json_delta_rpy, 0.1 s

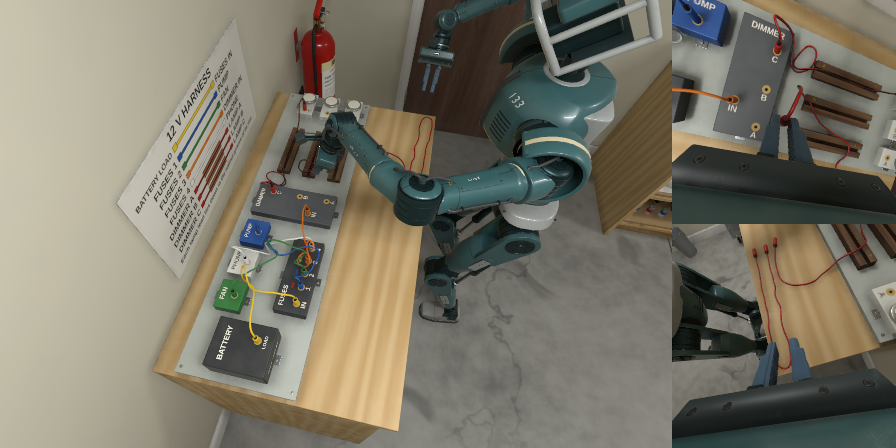R 306 -273 147, 4 62 -78, 100 -8 -2, 17. L 586 156 151, 35 -7 -93, 8 -99 10, 12. Base. Camera 375 860 1019, 11 -52 -85, -97 -22 1

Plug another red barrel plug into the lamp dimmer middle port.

{"left": {"position": {"x": 10.0, "y": 10.9, "z": -7.4}, "rotation": {"roll": 1.7, "pitch": -4.4, "yaw": -2.7}, "grip": 0.00}}
